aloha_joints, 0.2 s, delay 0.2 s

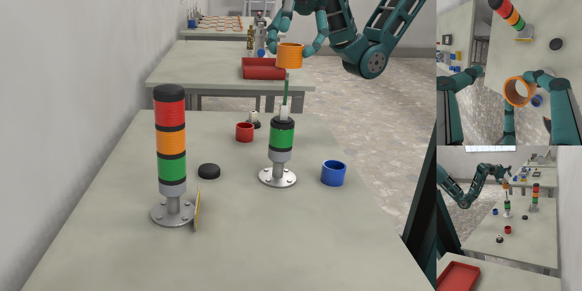R joints -30 22 127 46 -78 158, 418 356 307, 17 62 -77, -20 -74 -64, 71, tips 0 -59 152, 31 18 153, -31 18 153. Torso joints 681. Base. Camera 419 1092 424, 16 -89 -42, -98 -19 2
[-0.515, 0.387, 2.211, 0.797, -1.359, 2.755, 0.48, 0.000, -0.059, 0.152, 0.031, 0.018, 0.153, -0.031, 0.018, 0.153, 0.681, 0.000, 0.000, 0.000]

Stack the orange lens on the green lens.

[-0.516, 0.372, 2.181, 0.803, -1.348, 2.722, 0.38, 0.000, -0.059, 0.152, 0.020, 0.011, 0.149, -0.019, 0.011, 0.149, 0.681, 0.000, 0.000, 0.000]
